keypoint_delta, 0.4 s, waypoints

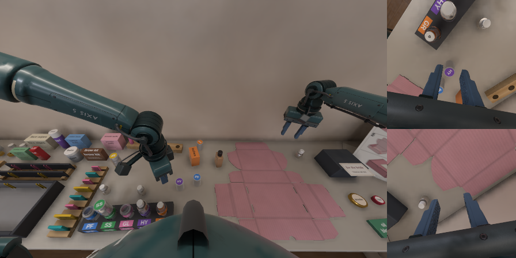R 435 400 422, 0 100 0, -90 0 44, 42. L -103 400 221, 0 100 0, -50 -1 87, 30. Base. Head 0 41. Camera 1407, 0 66 75, 100 0 0

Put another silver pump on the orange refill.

R500500500 L500500500 B500438500
